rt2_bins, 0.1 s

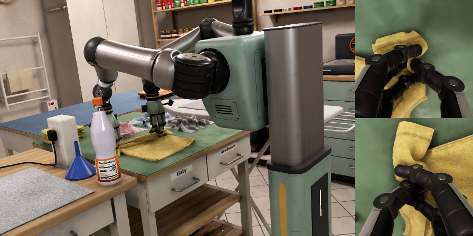R 607 -100 894, 1 -1 -100, -97 25 -1, 0, tips 0 10 139, 23 -15 139, 0 22 152, -23 -14 138. L 644 133 884, 0 0 -100, 99 11 0, 0, tips 0 4 144, 23 1 144, 0 -13 148, -23 6 144. Base. Camera -607 1011 1347, 68 -70 -24, -73 -67 -10

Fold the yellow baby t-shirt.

0 131 128 130 128 128 128 255 128 128 128 128 128 128 128 128 128 128 128 128 132 128 130 128 128 128 255 128 128 128 128 128 128 128 128 128 128 128 128 128 128 128
